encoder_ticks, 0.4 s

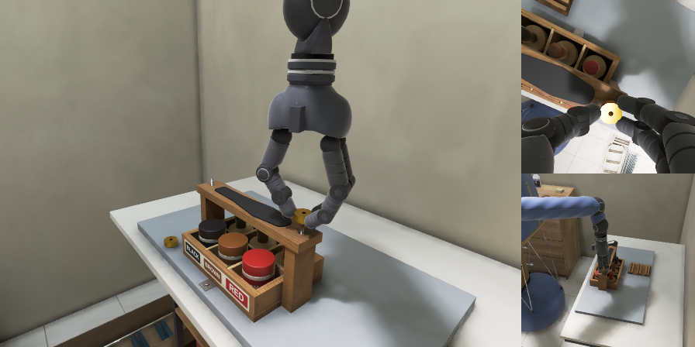R joints 124 43 -125 110 -71 18 -143, 737 -289 193, 2 1 -100, 42 -91 0, 19, tips 0 -21 175, 15 21 177, -15 21 177. Torso joints 535. Base. Camera 445 -565 376, 58 75 -31, 80 -60 3
3454,2539,630,3295,1238,2252,424,19,0,-21,175,15,21,177,-15,21,177,535,0,0,2048

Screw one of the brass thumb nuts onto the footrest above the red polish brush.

3449,2540,629,3297,1241,2247,426,4,0,-12,172,15,12,175,-15,14,175,535,0,0,2048
